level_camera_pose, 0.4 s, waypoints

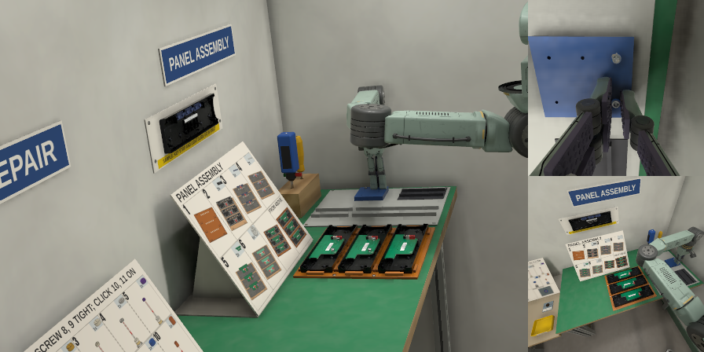R 244 665 2195, -1 100 0, 32 0 95, 8. Base. Camera 694, -3 27 96, 99 13 0
R561666799499600500532500595008 B500500500

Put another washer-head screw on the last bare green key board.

R561662799499600500532500595005
